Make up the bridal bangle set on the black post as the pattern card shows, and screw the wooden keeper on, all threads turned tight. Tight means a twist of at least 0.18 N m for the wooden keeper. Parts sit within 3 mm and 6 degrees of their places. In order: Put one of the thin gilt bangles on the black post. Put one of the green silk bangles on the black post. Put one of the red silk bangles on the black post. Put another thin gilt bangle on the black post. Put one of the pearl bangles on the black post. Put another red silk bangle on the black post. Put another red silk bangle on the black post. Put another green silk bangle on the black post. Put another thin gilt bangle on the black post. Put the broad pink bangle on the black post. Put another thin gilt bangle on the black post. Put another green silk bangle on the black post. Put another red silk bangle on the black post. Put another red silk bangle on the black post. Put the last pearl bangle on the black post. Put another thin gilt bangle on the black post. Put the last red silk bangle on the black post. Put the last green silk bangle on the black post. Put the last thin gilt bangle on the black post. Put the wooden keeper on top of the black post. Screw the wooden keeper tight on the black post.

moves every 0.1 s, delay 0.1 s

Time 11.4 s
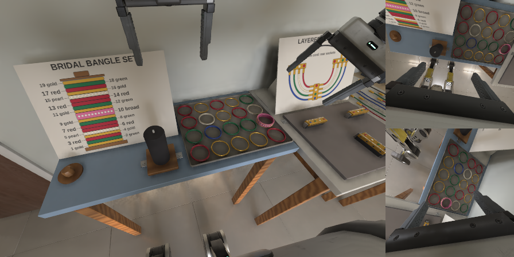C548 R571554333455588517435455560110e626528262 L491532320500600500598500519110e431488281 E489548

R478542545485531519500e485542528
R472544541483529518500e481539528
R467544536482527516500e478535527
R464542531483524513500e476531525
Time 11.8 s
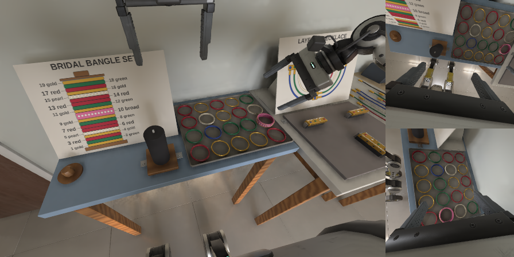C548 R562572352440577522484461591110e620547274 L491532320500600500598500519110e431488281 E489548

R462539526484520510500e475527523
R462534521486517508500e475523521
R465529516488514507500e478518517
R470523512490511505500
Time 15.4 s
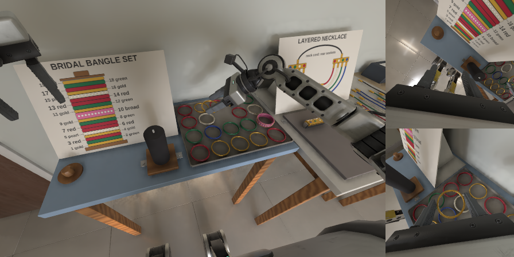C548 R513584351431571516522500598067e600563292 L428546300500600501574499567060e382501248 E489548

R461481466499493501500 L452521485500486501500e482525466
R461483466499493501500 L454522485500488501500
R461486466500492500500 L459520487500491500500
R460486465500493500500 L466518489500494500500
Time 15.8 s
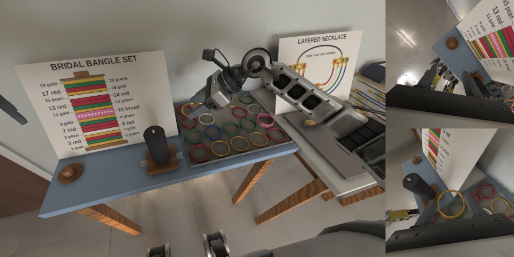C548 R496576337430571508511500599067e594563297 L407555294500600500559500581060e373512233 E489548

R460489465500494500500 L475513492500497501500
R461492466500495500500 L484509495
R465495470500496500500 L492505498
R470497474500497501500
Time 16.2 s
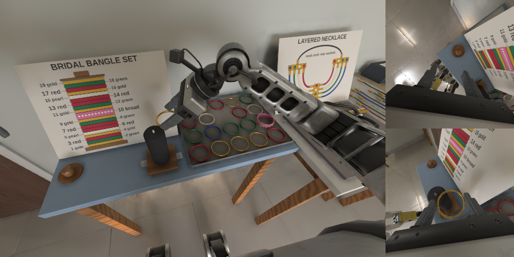C548 R479572322430571502502500600067e582564303 L398560291500600500556500583060e371519225 E489548

R479499481
R486500487
R493500494
hold
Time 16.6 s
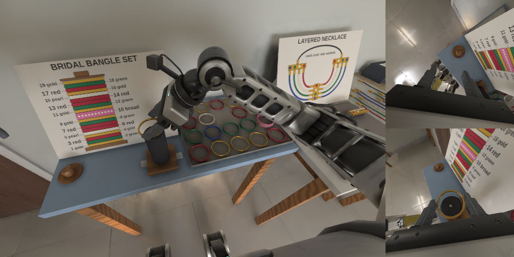C548 R470572314429570500501500600067e574566306 L397560291500600500556500583060e371520225 E489548

hold
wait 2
R503503500
R506506499
R504507499
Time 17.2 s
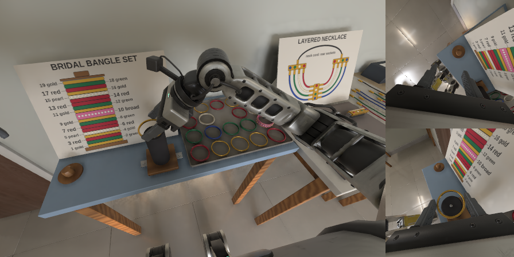C548 R471573314429570501501500600067e574566306 L397560291500600500556500583060e371520225 E489548

R501507500
R500510500
R500514500
R500523500
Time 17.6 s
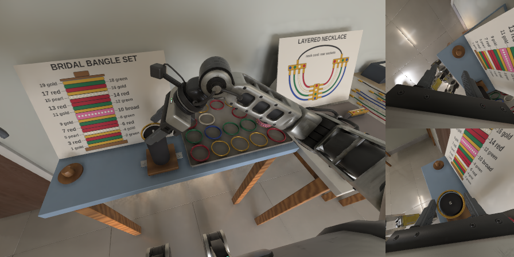C548 R472577314429570500500500600067e576568304 L397560291500600500556500583060e371520225 E489548

R500531500
R501540500
R500545500
R500544500
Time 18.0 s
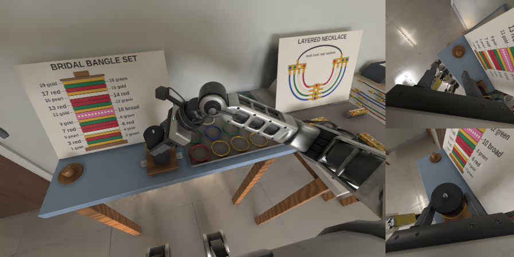C548 R472591314429570500501500600067e578573300 L397560291500600500556500583060e371520225 E489548

R500538500
R501530500
R500521500
R500512500
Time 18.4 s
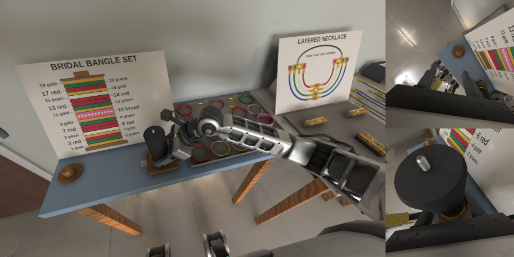C548 R472606314429570500501500600067e579579294 L397560291500600500556500583060e371520225 E489548

R500505500500500499512
hold
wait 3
R500500500
hold
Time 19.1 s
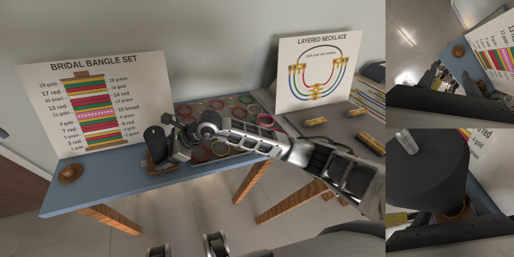C548 R472609314429571500501500600079e579580293 L397560291500600500556500583060e371520225 E489548

hold
R508496501
R518492502
R527487506500503500500
R533484510500507500500
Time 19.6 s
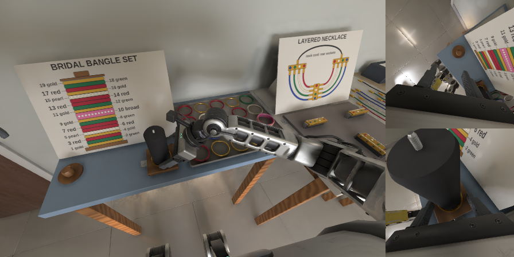C548 R477606315429571501501500600079e582578293 L398560291500600500556500583060e371520225 E489548

R535482520500511500500
R534483528500513500500
R529489537500514500500
R524498541500514500500
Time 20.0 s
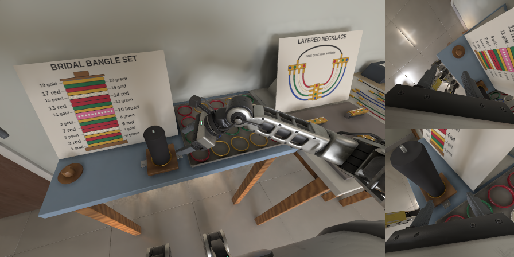C548 R492599325431571513518500598079e594572290 L397560291500600500556500583060e371520225 E489548

R517511536500511500500
R512522527500508500500
R506525516
R503522507
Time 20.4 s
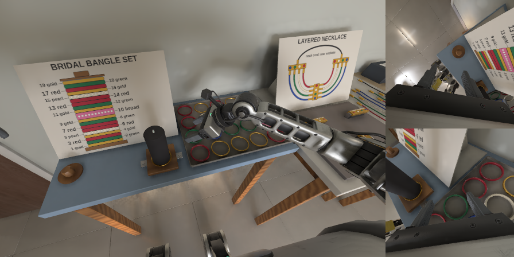C548 R499605338433571523532500595079e597571288 L397560291500600500556500583060e371520225 E489548

R501516502
R501511500
hold
R500502500
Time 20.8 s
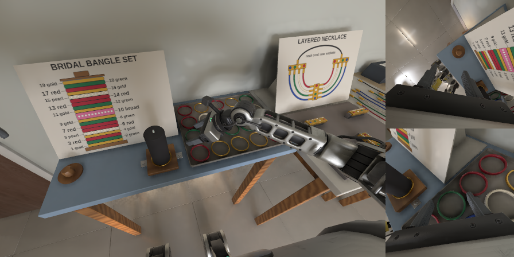C548 R499611339433571523532500595079e596574287 L397560291500600500556500583060e371520225 E489548

hold
hold
R500499500500500500483
hold
R500500500
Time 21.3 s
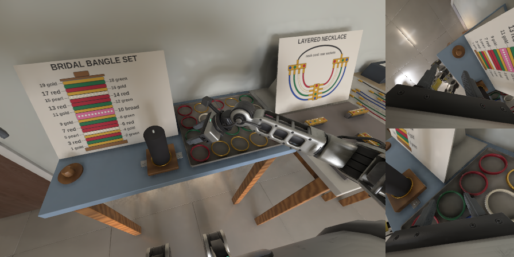C548 R499611339433571523532500595067e596574287 L397560291500600500556500583060e371520225 E489548

hold
R500499500
R500491499
R500481499
R499471498500498500500
R498463496500496500500
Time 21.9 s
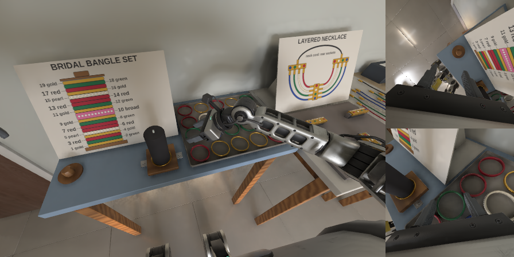C548 R499607339433571523532500595067e596572288 L397560291500600500556500583060e371520225 E489548

R497458492500494500500
R494456487500493500500
R491457482500491500500
R487459478500490500500
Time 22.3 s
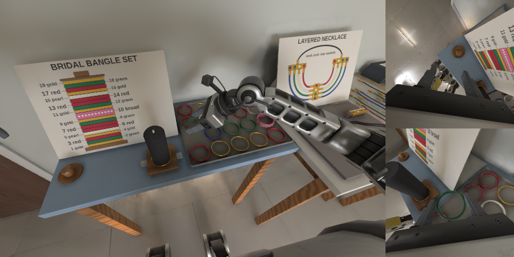C548 R498590336432571518525500597067e597567292 L397560291500600500556500583060e371520225 E489548

R481464474499490500500
R476471471499490500500
R469480471500491500500
R465488472500492500500
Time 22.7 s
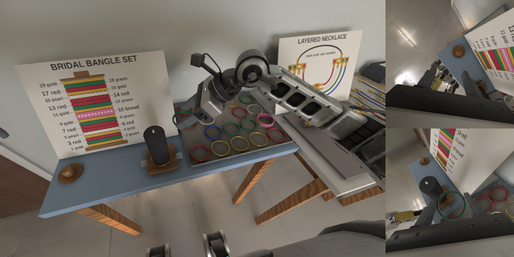C548 R490574325430571507510500599067e591563299 L397560291500600500556500583060e371520225 E489548

R465494478500494501500
R469500485500496501500
R477502492
R484502496500499500500
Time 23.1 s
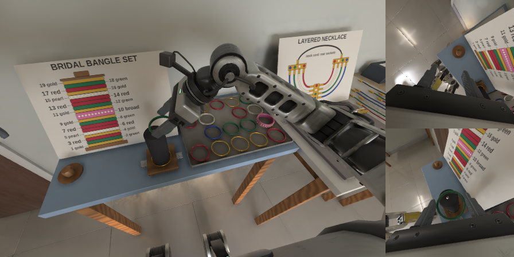C548 R475571315429571501501500600067e579564305 L397560291500600500556500583060e371520225 E489548

R492501498
hold
R500500500
hold
R500501500
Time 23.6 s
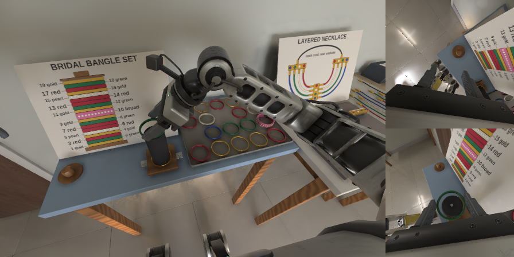C548 R471572314429571500500500600067e574564306 L397560291500600500556500583060e371520225 E489548

R500506500
R500512500
R500514500
R500515500
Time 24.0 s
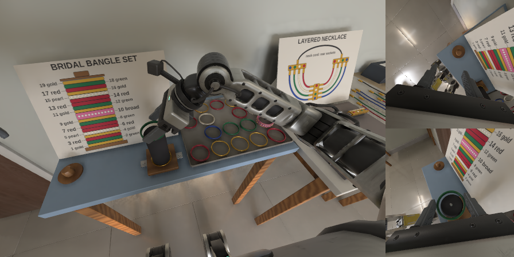C548 R471575314429571500500500600067e575565306 L397560291500600500556500583060e371520225 E489548

R500522501
R500531501
R500539500
R500543499
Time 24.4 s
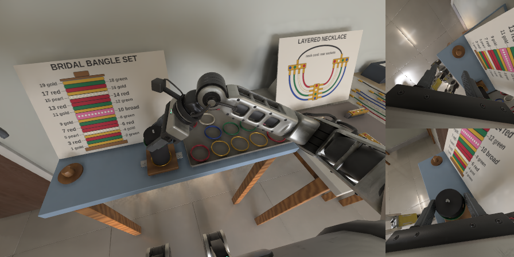C548 R471586314429571500500500600067e577570302 L397560291500600500556500583060e371520225 E489548

R500541500
R500536500
R501529500
R501521500
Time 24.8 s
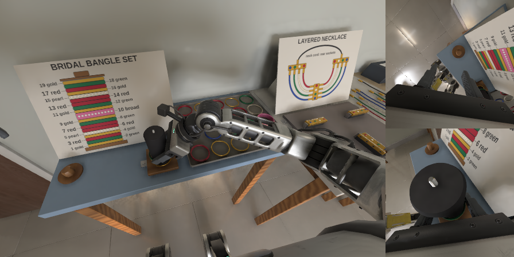C548 R471603314429571500500500600067e578576297 L397560291500600500556500583060e371520225 E489548

R500511500
R500505500500500500512
hold
hold
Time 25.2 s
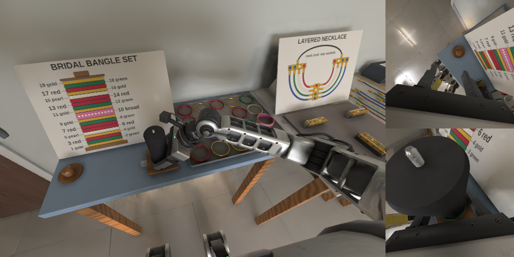C548 R471607314429571500500500600079e579578295 L397560291500600500556500583060e371520225 E489548

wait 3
R508496498
R517491498
R527486504500502500500
R531483514500505500500
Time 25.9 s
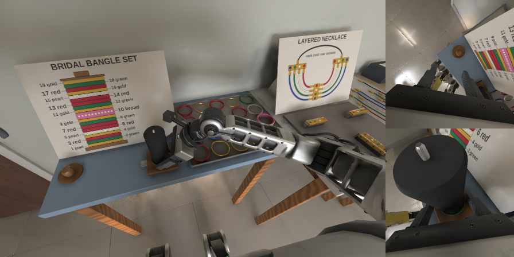C548 R475605314429571500500500600079e582577294 L398560291500600500556500583060e371520225 E489548

R530484528500508500500
R526487540500510500500
R521492547500511500500
R517497550500512500500
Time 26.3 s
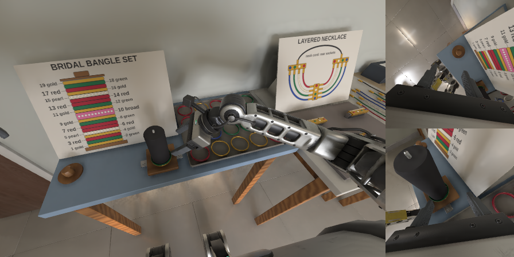C548 R487599325430571508511500599079e592571293 L397560291500600500556500583060e371520225 E489548

R513503551500512500500
R509507551500511500500
R507514544500508500500
R504520536500505500500
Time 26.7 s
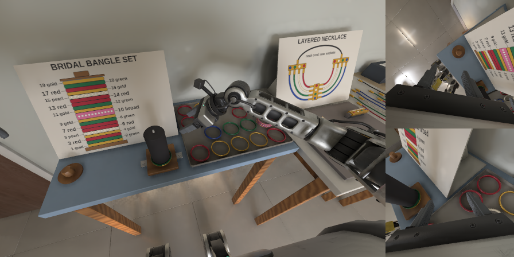C548 R493600347432571520528500596079e590570295 L397560291500600500556500583060e371520225 E489548

R502522524
R501520514
R501516505
R500511502
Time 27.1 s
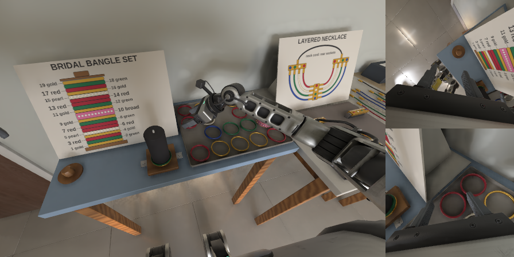C548 R495608358433571522532501595079e585572297 L397560291500600500556500583060e371520225 E489548

R500506500
R500502500
hold
hold
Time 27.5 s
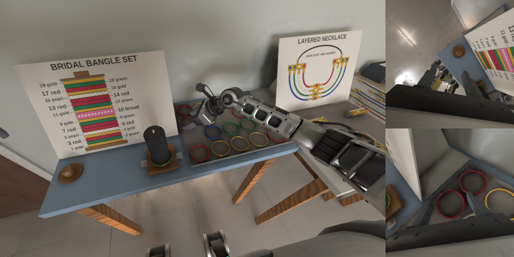C548 R495611358433571522532500595079e584573297 L397560291500600500556500583060e371520225 E489548

R500500500500500500483
hold
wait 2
R500495500
R499485499
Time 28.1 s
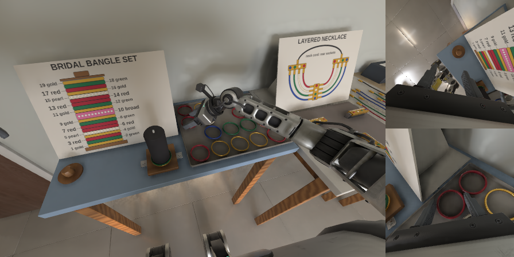C548 R495611358433571522532500595067e584573297 L397560291500600500556500583060e371520225 E489548

R498473498
R498464495500498500500
R495458489500495500500
R491455483500493500500
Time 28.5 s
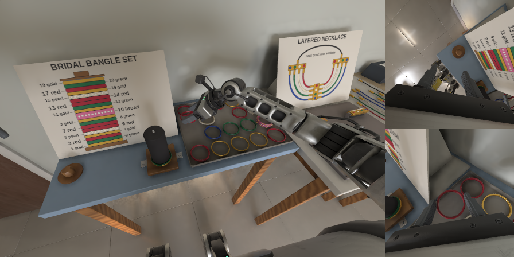C548 R494601357433571522531500595067e586569298 L397560291500600500556500583060e371520225 E489548

R487456475500491500500
R484461469500490500500
R481468463500490500500
R478474459500490500500
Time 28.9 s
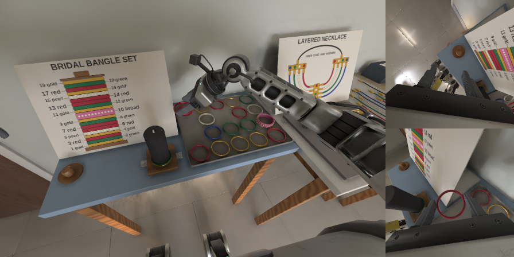C548 R489582347430571514519500598067e586563302 L397560291500600500556500583060e371520225 E489548

R477479456500491500500
R476484455499491500500
R477490457499492500500
R480495463500495500500
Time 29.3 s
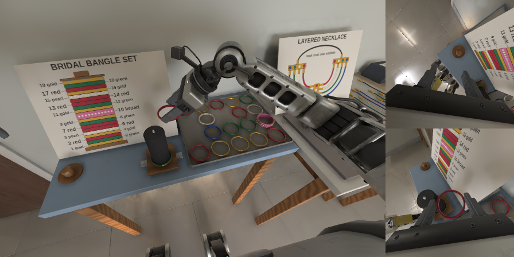C548 R479573328429571504506500600067e581561305 L397560291500600500556500583060e371520225 E489548

R485498471500497500500
R489500479
R494501488
R498501495
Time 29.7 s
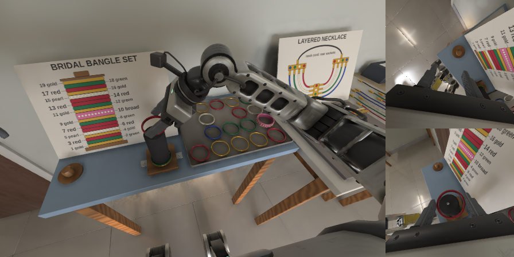C548 R472571315429571500500500600067e576562307 L397560291500600500556500583060e371520225 E489548

hold
R500500500
hold
R500503500
R500508500
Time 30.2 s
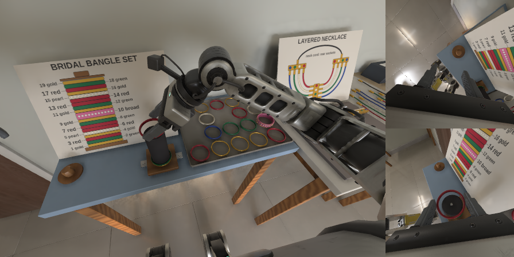C548 R472572314429571500500500600067e576563307 L397560291500600500556500583060e371520225 E489548

R500513500
R500514501
R500518501
R500525500
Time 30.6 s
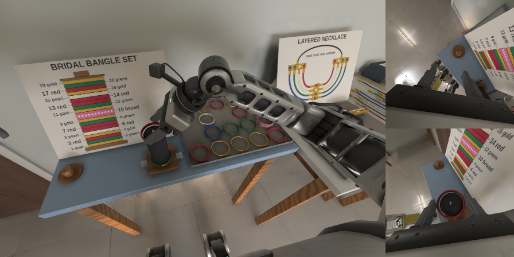C548 R472576314429571500500500600067e577565305 L397560291500600500556500583060e371520225 E489548

R500533500
R500539500
R500541500
R501538500e505511490
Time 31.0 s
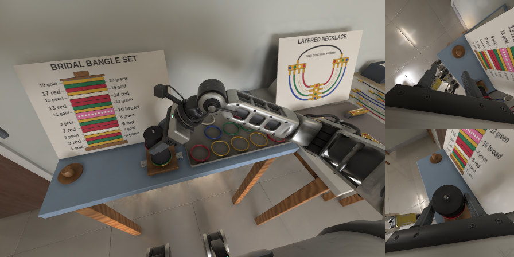C548 R471590314429571500500500600067e578571301 L397560291500600500556500583060e371520225 E489548

R501530500
R500523500
R500515500
R500507500
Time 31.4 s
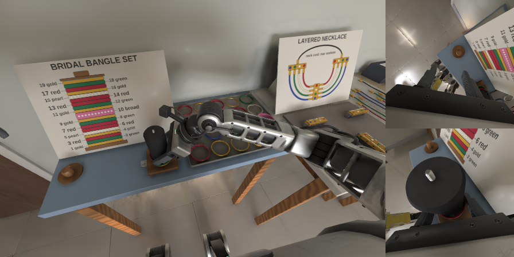C548 R472603314429571500500500600067e580575297 L397560291500600500556500583060e371520225 E489548

R500503500500500500512
hold
hold
hold
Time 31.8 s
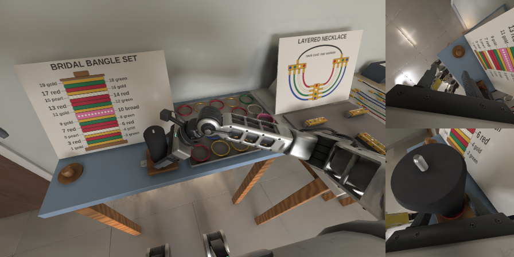C548 R472606314429571500500500600079e580575297 L397560291500600500556500583060e371520225 E489548

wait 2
R509496500
R520492501500501500500
R531489504500505500500
R537488505500510500500
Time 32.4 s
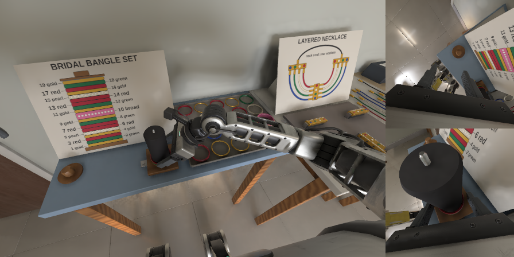C548 R476604314429571501501500600079e584574296 L398560291500600500556500583060e371520225 E489548

R538489507500514500500
R537492508500517500500
R534494509500518500500
R533495509500518500500
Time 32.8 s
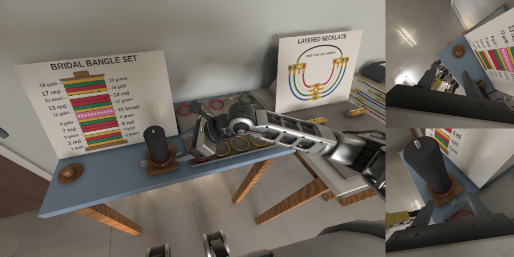C548 R492599317431571515521500598079e598569289 L397560291500600500556500583060e371520225 E489548

R532497509500518500500
R533499509500518500500
R535502510500518500500
R536506511500518500500
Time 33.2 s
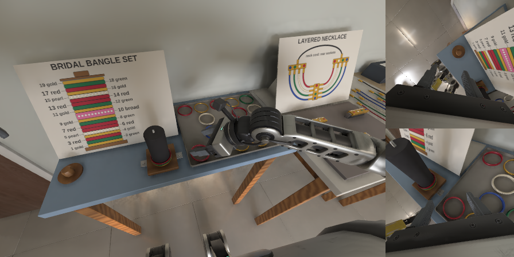C548 R506598321437571533546500589079e609565280 L397560291500600500556500583060e371520225 E489548

R535514510500515500500
R531520509500511500500
R521523506500506499500
R511523503e503498495
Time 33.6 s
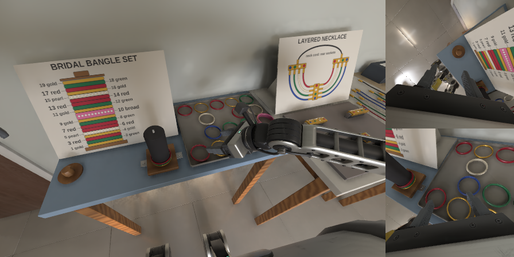C548 R521603325446570546565500576079e617559271 L397560291500600500556500583060e371520225 E489548

R505518501
R502512501
hold
hold
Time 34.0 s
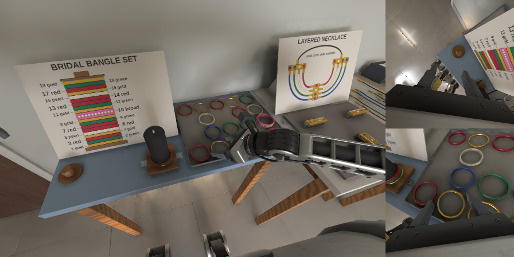C548 R524611326447571547566500575079e617560269 L397561291500600500556500583060e371520225 E489548

R500500500
hold
R500500500500500500483
hold
hold
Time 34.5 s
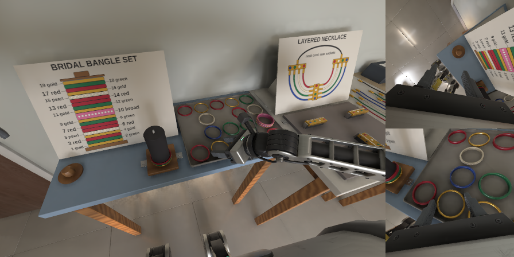C548 R524612326447571547566500575067e617560269 L397561291500600500556500583060e371520225 E489548

hold
R500498500
R500491500
R499481500
R496470499500497500500
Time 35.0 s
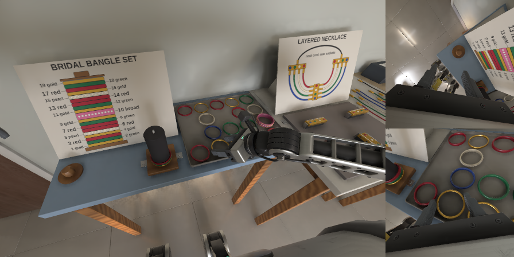C548 R524609326447571547566500575067e617559270 L397561291500600500556500583060e371520225 E489548

R492462498500493500500
R485458497500489500500
R478458495500486501500
R472462493500484501500
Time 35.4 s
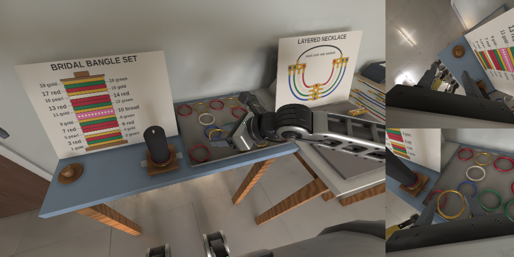C548 R519592325442571540557500582067e618554273 L397561291500600500556500583060e371520225 E489548

R469468493500483500500
R465473492500483500500
R463478491500483500500
R461482491500483500500
